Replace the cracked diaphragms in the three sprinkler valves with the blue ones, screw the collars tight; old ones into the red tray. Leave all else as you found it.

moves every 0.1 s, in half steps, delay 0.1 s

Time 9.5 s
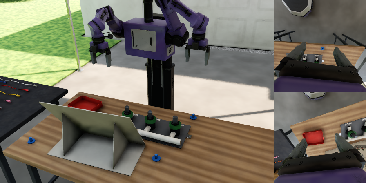C529 R444638576500600500585500448094e447586660 L574637563500600500585500447094e537564635

hold
R497502501
R490508509503504499500
R475518523507510498500e473496510
R459530541512518496500e454494518
R447542558516522495500e436496527
R441550575518526496500e422496537
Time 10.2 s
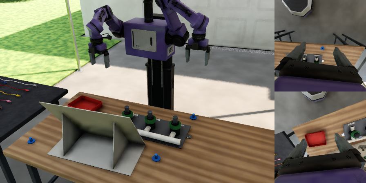C529 R439642581502600505581501441094e440585663 L575637562500600500585500447094e537563635

R443554588520526496500e410498548
R450554599518526496500e400502559
R458552606516524497500e396510571
R468544607511522499500e395518581
R478534604505518504500e401526587
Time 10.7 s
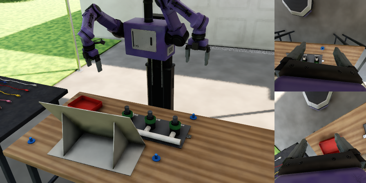C529 R427654602507598517568508427094e418586677 L574637562500600500585500447094e537564635

R485524596498516506500e408530592
R490516587491514508500e420536593
R494508576487514508500e431538591
R497502565485512508500e444538585
R498498550483510507500e458534575
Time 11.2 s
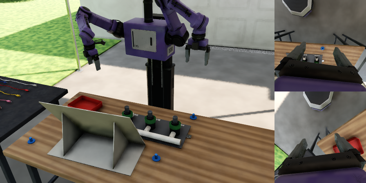C529 R424659622504599511558506419094e400594698 L574637563500600500585500447094e537564635

R498496537483510507500e469530561
R499494527487508506500e481522544
R499496516492504504500e489514526
Re494508511
hold
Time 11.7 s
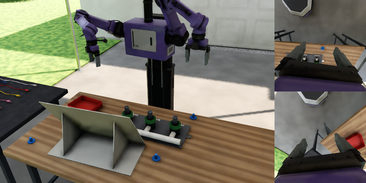C529 R424658629500600500553500415094e395598708 L574637563500600500585500447094e537564635

R500500500
hold
hold
hold
L496504499503504499500
L486512497507514498500
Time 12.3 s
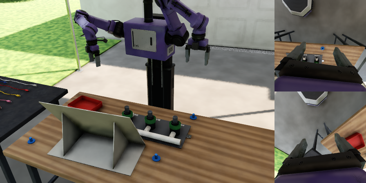C529 R424658629500600500553500415094e395598708 L574637563500600500585500447094e537564635

L477522494511524497500
L465532492516534497500e504504480
L453542490518544496500e508506475
L440550490523556495500e508508469
L429558493527566496500e509510461
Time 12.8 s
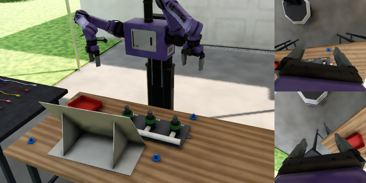C529 R424658629500600500553500415094e395599708 L566645561505599512566506425094e538565630

L416562493528574499500e508514456
L405566495528582503500e510516453
L391566499529590508500e513520449
L379562504530596512500e513522448
L367556508528600518500e516524446
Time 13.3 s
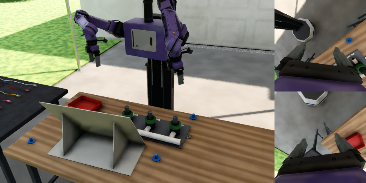C529 R424658629500600500553500415094e395599708 L543660560517594528506527404094e540569619

L356548513525602525500e518526447
L349536517521602530500e520528448
L346522520518602535500e522532448
L346508524514600539500e521534450
L354498531512598540500e521536450
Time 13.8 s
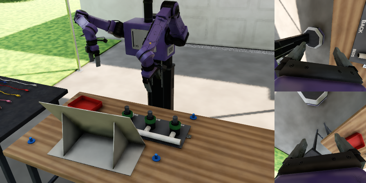C529 R424658629500600500553500415094e395599708 L509667564520594529430534438094e544576607

L367492538511594537500e518538451
L386494544508592532500e513542454
L406498548506588525500e508548456
L421502552504586520500e505550460
L432500547502580518500e505552461
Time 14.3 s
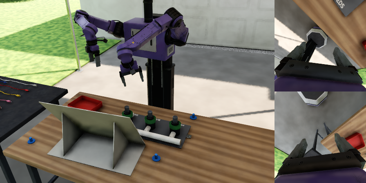C529 R424658629500600500553500415094e395599708 L484666574517596522401516505094e546586596

L440496541498574518500e503550465
L446490530494566519500e504550468
L451484519492558518500e505546472
L454478510489550520500e502542475
L460476501490542518500e507540479
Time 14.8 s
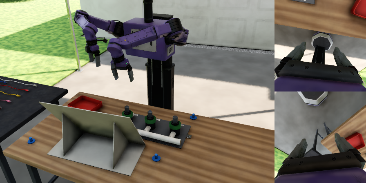C529 R424658629500600500553500415094e395598708 L471664580512599510415505553094e546597589

L465474497490534518500e506534483
L473476493490528516500e507530485
L479478493491520514500e506522489
L485482493492514510500e505518491
L489486494496510507500e502512494
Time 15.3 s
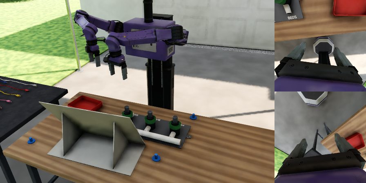C529 R424658629500600500553500415094e395599708 L465658579502600501428500570094e548603586

hold
hold
hold
hold
B500500504
B500500513
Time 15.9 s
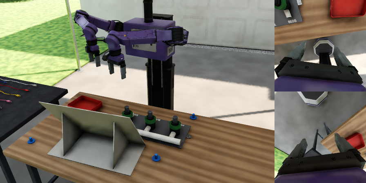C529 R424658629500600500553500415094e395599708 L465658578500600500430500571094e548604586

B500500524
L503500497 B499500534
R505498497 B499500543
B499500552
B499500559
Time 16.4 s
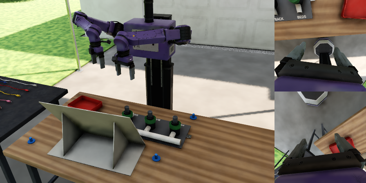C529 R434658617500600500564500423094e396598691 L481658572500600500421500562094e563604591

R501500498 L502500501 B499500566
B499500572
B499500577
B499500581
R502500501 L502500501 B499500583
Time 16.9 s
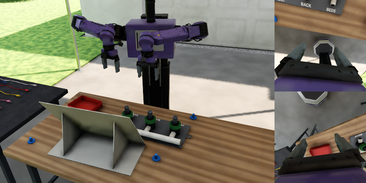C529 R459658597500600500582500442094e403598659 L516658566500600500408500539094e590604606

R502500501 L502500501 B499500584
B499500584
B499500583
B499500580
B499500576
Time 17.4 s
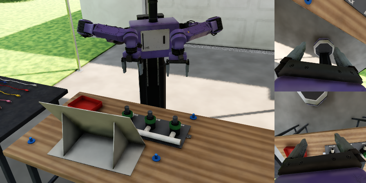C529 R493658583500600500595500469094e421598625 L557658571500600500400500510094e616604631

B499500570
B499500564
B499500557
R497500501 L498498499 B499500549
B499500540
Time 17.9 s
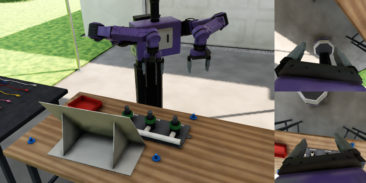C529 R520658580500600500600500491094e440598605 L585658582500600500401500487094e629604654

B499500530
B500500520
R496500499 L496500499 B500500510
R496500499 B504500499
L496500499 B513500486
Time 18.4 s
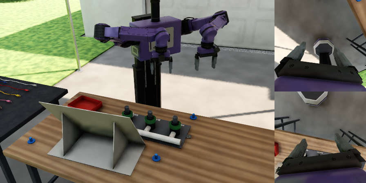C529 R528658580500600500600500498094e446598599 L593657586500600500402500481094e632604660

B526499472
B537499460
R499504489502502501500 L499506489 B547498451
B556497442
R496500499 B563496434
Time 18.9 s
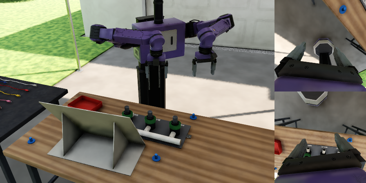C529 R517658562500600500598500482094e439598593 L582658558500600500400500496094e631604625

L496500499 B567496432
B568496431
B567496431
B564496434
B558496440
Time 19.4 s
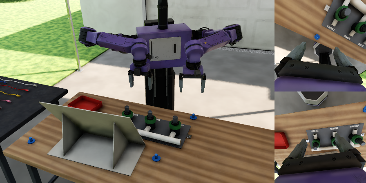C529 R493658534500600500591500458094e425598584 L555658514500600500402500521094e619604568

B550497449
B541498460
R503498505 B530499472
B518499482
R505496504 L507496504
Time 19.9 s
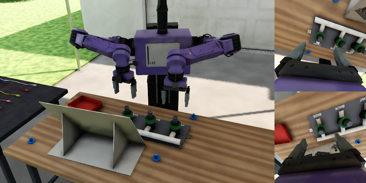C529 R476658521500600501584500446094e417598581 L535658493500600501406500534094e607604538

L504496506
hold
hold
hold
R499520497500498500492 L501520498500492500492
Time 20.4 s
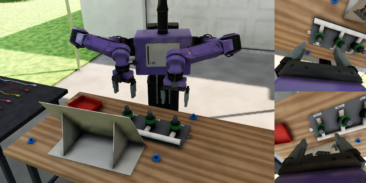C529 R477658522500600500584500446094e417598580 L535658494500600500406500534094e607604537

R503538499500496500478 L502540501500484500478
R506568500500494500500 L506568502500474500500
R507586498500492500495e496536480 L506586500500470500495
R505596497e494542479 L506596500500474500500
R503592499500496500500e496542482 L503594499500482500500
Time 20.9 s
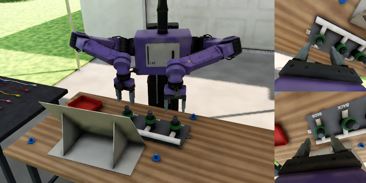C529 R478672522500600501586501450067e417604577 L536672494500600500401500517067e608609536

R502584501 L502584501500490500500
R502574501498498499500 L501572503
R502558501 L501556503e502530494
R502544501 L502544501e502530494
R502524501 L500526500e501520496
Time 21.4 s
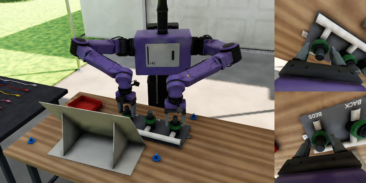C529 R478688522500600500587500451067e417610574 L536688494500600501401500512067e608616534

R500510500 Le502504501
hold
hold
hold
R500500500500500500475 L500500500500500500475
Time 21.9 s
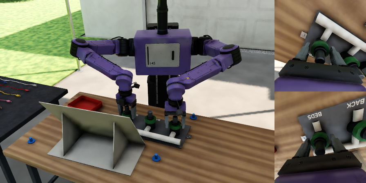C529 R478690522500600500587500451067e417611574 L536690494500600500401500512067e608617534

hold
hold
hold
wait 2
R502500501500472500500 L500498500500470500500
R502500501500440500500e494518500 L500498500500438500500
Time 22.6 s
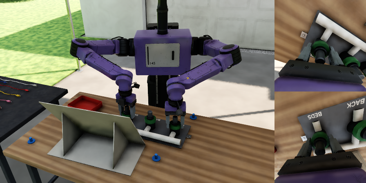C529 R478690522500600500589500454057e417611574 L537690494500600500400500508057e608617534

R502500501501402498500 L500498500500402500500e491478501
R502500501501380498500 L500498500500382500500
R502500501501366498500 L500498500500368500500
R502500501503362499500e494526500 L498498499500364500500e482460509
R500500500502362501500 L498498499500364500500
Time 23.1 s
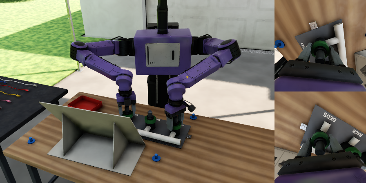C529 R478690522500600500591500542057e415616574 L537690494500600500432500426057e605609535

R500500500502364501500e493530502 L498498499500364500500e478462509
R500500500501364498500 L498498499500364500500
R500500500501364498500e496528501 L498498499500364500500e473462510
R500500500503362499500 L498498499501364498500
R500500500503362499500e497526501 L498498499501362498500e466462514
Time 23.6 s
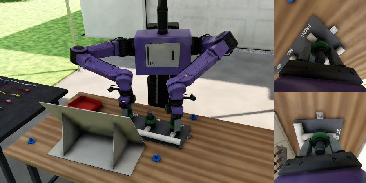C529 R478689522500600499505501600057e414622574 L537690494500600500533500405057e600600538

R500500500502362501500 L497498497501362498500
R500500500502364501500e498524499 L497498497500362500500e463464517
R500500500502364501500 L499498497500364500500
R501500498502364501500e498524499 L499498497498364499500
R501500498502362501500 L499498497498364499500
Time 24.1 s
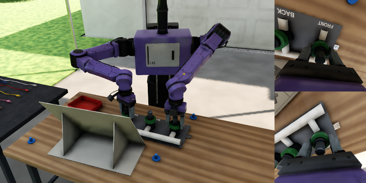C529 R478689522500600499414501552057e413627575 L537690494500600501599500485057e591592542

R501500498502362501500 L499498496499362497500e452472524
R501500498502362501500 L499498496501362498500
R501500498500364500500e503522499 L499498496501364498500
R501500498500364500500 L501498496501364498500
R503500499500366500500e502528501 L501498496501366498500
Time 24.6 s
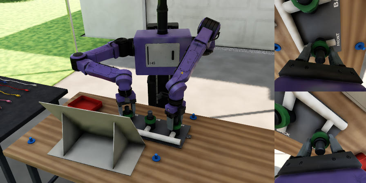C529 R478689522500600500414500449057e413632575 L536689494499600500560500580057e580586547

R503500499500382500500 L501498496501382498500
R503500499500406500500 L501498496501406498500
R503500499500442500500 L501498496501442498500
R503500499500474500510 L501498498501474498510
hold
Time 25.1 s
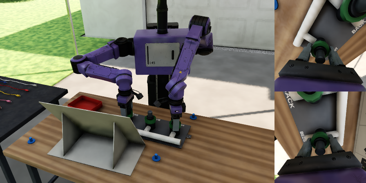C529 R478689522500600500463500407062e413635575 L536689494499600500498500600058e572584551

R503500499500500500500
hold
R500500500500504500500 L499500502500506500500e508504496
R497500501500530500500 L497500501500530500500e518506491
R499500502500560500500 L500500500500560500500
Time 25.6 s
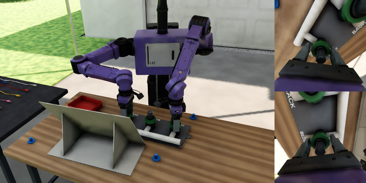C529 R478689522500600500459500409067e413635575 L536689494500600500503500600067e573584551

R500500500500596500500e497486501 L500500500500596500500
R500500500500618500500 L502502501500620500500
R500500500500632500500e501482498 L500500500500632500500
R500498500499636502500 L500500500500634500500
R500498500499636502500e501480498 L500500500500636500500e551524473
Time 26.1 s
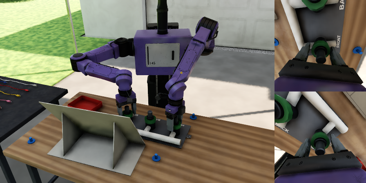C529 R478689522500600500403500476067e413631575 L536689494500600500580500559067e582587546

R502500501500636500500 L502500501500636500500
R500500500500636500500 L502500501500636500500
R500500500500638500500e503478497 L502500501500636500500e547534478
R500498500500638500500 L500500500500636500500
R500500500500636500500e506482496 L500500500500636500500
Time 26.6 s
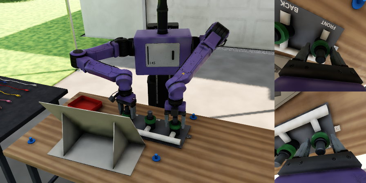C529 R478689522500600500433500574067e413626574 L537689494500600500590500457067e594594541

R501498498500636500500 L500500500500636500500
R500500500502636501500e503480497 L502500501500636500500e537540483
R500500500500638500500 L502500501500636500500
R499500502500638500500e505480497 L500500500500636500500
R500500500500636500500 L500502500500636500500
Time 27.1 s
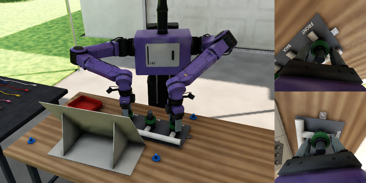C529 R478689521500600500534500594067e414620574 L537689494500600500504500400067e601603537

R500500500500636500500e505478497 L500500500500636500500e525544489
R500500500500636500500 L499500502500636500500
R502498501500638500500e507476498 L500500500500636500500
R500498500500636500500 L500500500499636502500
R499498502500634500500e507476498 L500500500499634502500e517542493
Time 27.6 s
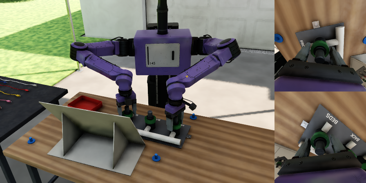C529 R478689521500600500599500514067e415615574 L537689494500600500414500449067e606612535

R500500500500618500500 L499500502500618500500
R500500500500594500500 L500502500500594500500
R500500500500558500500 L500500500500558500500
R500500500500526500475 L500500500500526500475
hold
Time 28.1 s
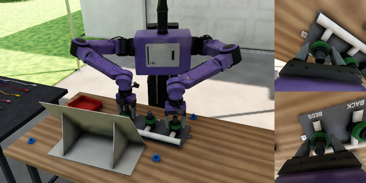C529 R478689522500600500587500451056e417610574 L537689494500600500401500512057e608617534

hold
hold
R502498501500494500500 L500500500500494500500
R502498501501470498500e496514501 L500500500500470500500e500498500
R502498501501440498500 L500500500500440500500
R502498501501404498500 L500500500500406500500
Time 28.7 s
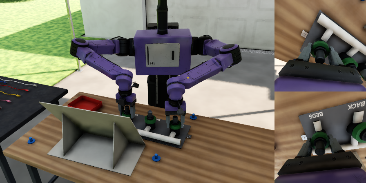C529 R478689522500600500594500465056e416612574 L537689494500600500400500496056e608616534

R502498501501380498500e491526501 L499500502500382500500e488468504
R502498501501366498500 L499500502500368500500
R502498501501364498500e491530503 L497500501500364500500
R500498500501362498500 L497500501500364500500
R500498500503362499500e494530500 L498500499500362500500e478462509
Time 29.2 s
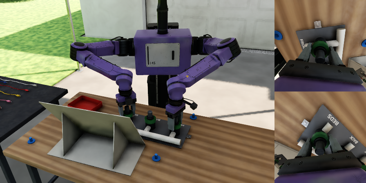C529 R478689522500600500580500560056e415617574 L537689494500600500449500414056e605607536

R500498500502362501500 L496500499500362500500
R500498500502364501500e496528501 L496500499501362498500e472464509
R500498500502364501500 L496500499501364498500
R500498500502364501500 L496500499501364498500
R500498500502362501500e497524501 L497500497500364500500e463462517
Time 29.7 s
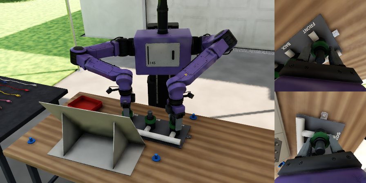C529 R478689522500600499484501599056e414623574 L537689494500600500552500415057e598598539

R498498499502362501500 L497500497500362500500
R501498498502362501500 L497500497500362500500e460468518
R501498498502364501500 L497500495500362500500
R501498498502364501500e501524498 L497500495500364500500e470478513
R501498498502362501500 L499500496500364500500e453472522
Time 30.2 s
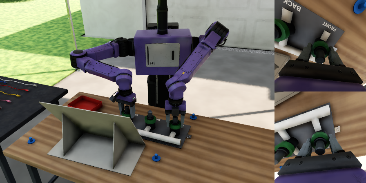C529 R478689522500600500405500532056e413628575 L537689495500600500600500506056e590590543

R501498498500362500500 L499500496500362500500
R501498498500362500500 L499500496500362500500
R501498498500364500500e503520499 L501500496500362500500e447480525
R503498499500366500500 L501500496500366500500
R503498497500382500500 L501500496501382498500
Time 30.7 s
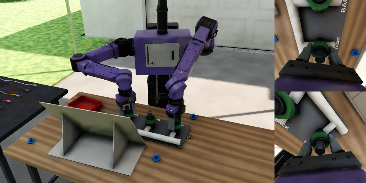C529 R478689522500600500427500432056e413633575 L536689494500600500541500591056e578585549

R503498497500406500500e503516499 L501500496501406498500
R503498499500442500500 L501500496500444500500
L503500497500474500500
hold
hold
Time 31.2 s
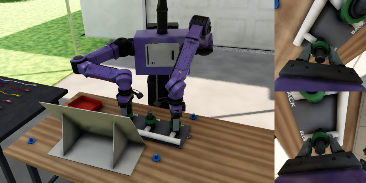C529 R478689522500600500464500407056e413635575 L536689494500600500498500600056e573584551

hold
L503500499500500500500
hold
hold
hold
L503500499500500500500
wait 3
R503500499500502500511 L503500499500500500511
hold
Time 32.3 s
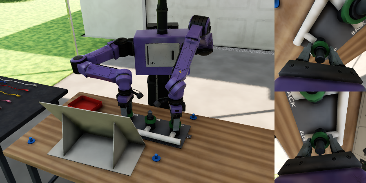C529 R478689522500600500464500407067e413635575 L536689494500600500497500600067e572584551

R503500499
L499500502
R500500500500506500500 L497500501500508500500
R499500502500532500500 L499500502500536500500
R500500500500562500500 L501500498500566500500
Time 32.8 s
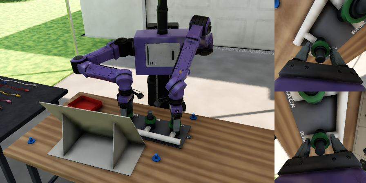C529 R478689521500600500458500409067e413635575 L536689494500600500504500600067e573584551

R500500500500598500500e497486501 L503500499500598500500
R500500500499620502500 L500500500500620500500
R500500500499634502500 L500500500500632500500e551518473
R500498500499636502500 L500498500500636500500
R500498500500636500500e500480500 L502500501500636500500
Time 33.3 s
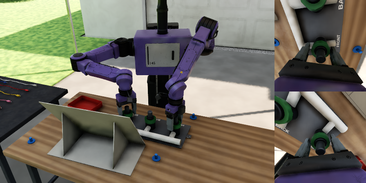C529 R478689522500600500403500478067e413630574 L536689494500600500582500558067e583587546

R500498500500636500500 L500500500500636500500
R500500500500638500500e500482500 L500500500500636500500e549532474
R500500500500638500500 L500500500500636500500
R500500500500636500500e500482500 L500500500500636500500
R500498500500636500500 L500500500500636500500e541538480
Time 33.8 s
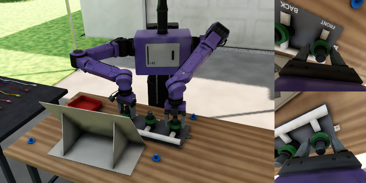C529 R478689521500600500435500576067e413625574 L537689494500600500589500455067e593593541

R499500502500636500500 L500500500500636500500
R499500502499638502500 L502502501500636500500
R500498500499638502500e505472497 L500500500500636500500e532540486
R502498501500636500500 L499500502500638500500
R502500501500636500500e505478497 L500500500500638500500
